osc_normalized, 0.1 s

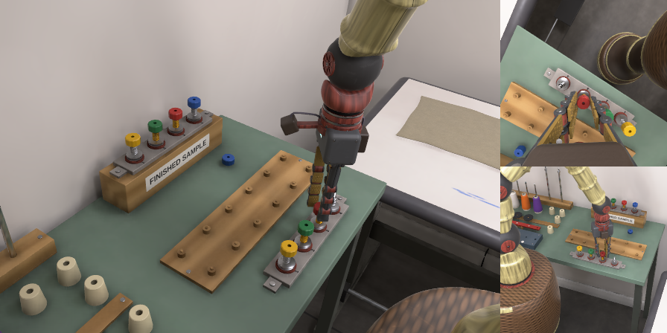R 366 -269 65, 0 -1 -100, -60 80 0, 26. Camera 147 349 623, 42 -68 -60, -82 -57 7

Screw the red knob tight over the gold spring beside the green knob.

[-0.002, -0.003, -0.001, -0.010, 0.001, -0.095, 0.75]
